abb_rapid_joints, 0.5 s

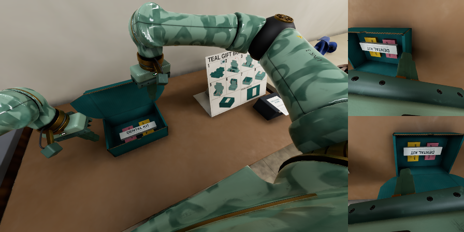R joints 106 32 -87 104 127 -107 93, 491 -99 225, 8 9 -99, -24 97 7, 0. L joints 86 47 -81 113 112 -92 77, 468 141 133, 4 -28 -96, 26 93 -26, 0. Torso joints 279. Base. Head -25 52. Camera 159 -31 527, 56 -26 -79, -42 -91 0
T_ROB_R: MoveAbsJ [105.8,32.1,-87.4,104.3,127.1,-106.6,92.6], vmax, fine, tool0;
T_ROB_R: g_MoveTo 0.0;
T_ROB_L: MoveAbsJ [85.7,46.5,-80.9,112.8,112.3,-91.6,77.5], vmax, fine, tool0;
T_ROB_L: g_MoveTo 0.0;
Set_torso [279.1];
Set_base [0.0,0.0,0.0];
Set_head [-24.9,52.0];

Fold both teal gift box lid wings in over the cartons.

T_ROB_R: MoveAbsJ [89.5,49.5,-66.3,104.6,126.4,-102.8,32.5], vmax, fine, tool0;
T_ROB_R: g_MoveTo 40.0;
T_ROB_L: MoveAbsJ [87.4,51.5,-66.5,104.4,128.5,-97.1,26.5], vmax, fine, tool0;
T_ROB_L: g_MoveTo 34.2;
Set_torso [277.8];
Set_base [-0.1,0.1,0.0];
Set_head [-24.8,52.0];
